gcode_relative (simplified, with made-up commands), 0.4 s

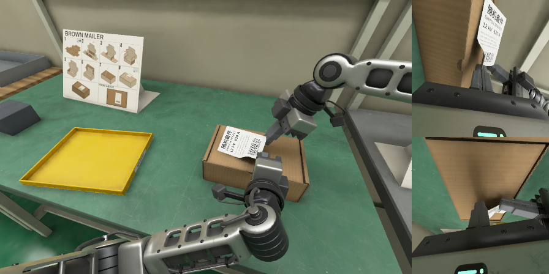R 509 -70 122, 3 40 -92, -98 -16 -10, 0. L 453 -61 107, 97 -8 -25, 24 -2 97, 0. Base. Head 11 41. Camera 122 17 448, 74 15 -66, 20 -98 0

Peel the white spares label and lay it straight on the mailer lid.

T1 G91 G1 X3.6 Y11.6 Z40.5
T2 G91 G1 X3.9 Y12.5 Z40.6
